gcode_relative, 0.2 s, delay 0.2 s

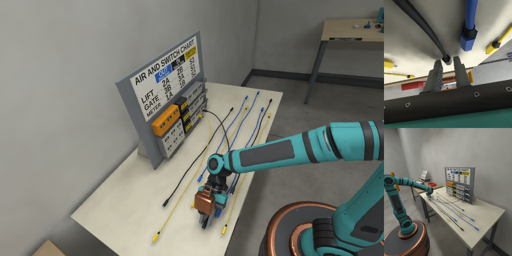R 554 149 19, 11 75 -66, -99 15 0, 22. Camera 409 413 756, 34 -68 -65, -93 -34 -13

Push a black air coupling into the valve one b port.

G91 G1 X-0.1 Y0.3 Z0.3 A0.0 B0.0 C0.0 S0.0
